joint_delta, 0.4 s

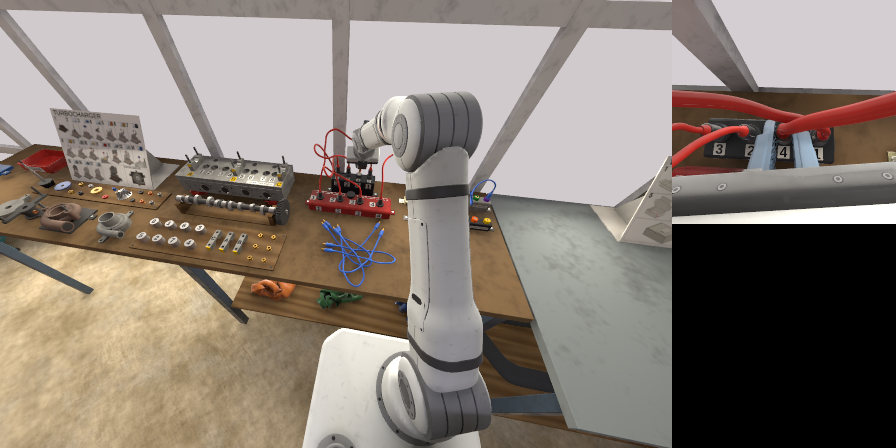R joints -18 37 89 -19 20 27, 751 198 146, 58 7 -81, 12 -99 0, 15. Torso joints 495. Base. Head 10 50. Camera 0 164 672, 63 11 -77, 17 -98 0

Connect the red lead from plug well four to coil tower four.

R496513508452478549485 B500500500 E500500
